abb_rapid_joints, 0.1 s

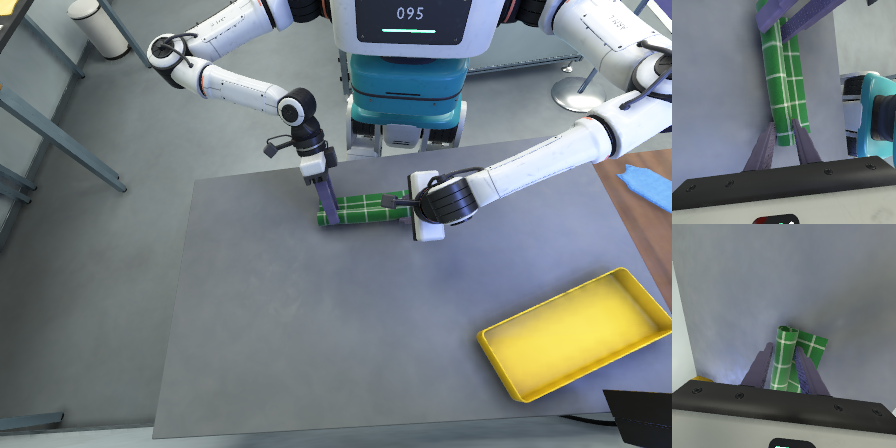R joints 80 55 -95 134 -127 65 -21, 420 -122 28, 42 27 -87, -85 -23 -48, 41. L joints 98 25 -113 90 -53 70 -20, 388 45 29, -38 -26 -89, -87 -24 44, 31. Torso joints 348. Base. Camera 751 37 694, -41 -20 -89, -22 97 -11
T_ROB_R: MoveAbsJ [79.5,54.6,-94.7,133.9,-127.3,65.3,-21.2], vmax, fine, tool0;
T_ROB_R: g_MoveTo 40.6;
T_ROB_L: MoveAbsJ [98.4,24.7,-113.3,90.4,-53.2,69.5,-20.0], vmax, fine, tool0;
T_ROB_L: g_MoveTo 31.5;
Set_torso [347.9];
Set_base [0.0,0.0,0.0];

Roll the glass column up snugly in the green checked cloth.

T_ROB_R: MoveAbsJ [85.4,48.3,-92.9,122.4,-104.2,71.7,-30.6], vmax, fine, tool0;
T_ROB_R: g_MoveTo 45.6;
T_ROB_L: MoveAbsJ [107.3,24.1,-118.8,106.2,-68.3,57.7,-3.4], vmax, fine, tool0;
T_ROB_L: g_MoveTo 26.7;
Set_torso [349.1];
Set_base [-0.1,0.0,0.0];
